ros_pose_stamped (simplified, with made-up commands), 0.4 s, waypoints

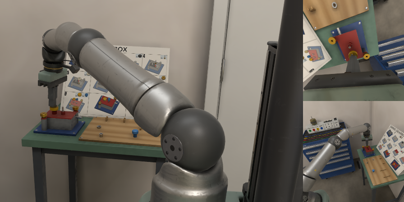R 485 -587 87, 8 -2 -100, 27 96 0, 0. Base. Camera 103 604 502, 2 -95 -31, -100 -4 4
pose: {position: {x: 0.4849, y: -0.5871, z: 0.0870}, orientation: {x: 0.137, y: 0.990, z: -0.007, w: 0.041}}
gripper: {position: 0.0000}
base: {forward: 0.0000, left: 0.0000, turn_left: 0.000}

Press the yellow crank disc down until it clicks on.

pose: {position: {x: 0.4851, y: -0.5880, z: 0.0811}, orientation: {x: 0.138, y: 0.990, z: -0.003, w: 0.036}}
gripper: {position: 0.0003}
base: {forward: -0.0006, left: -0.0001, turn_left: 0.000}
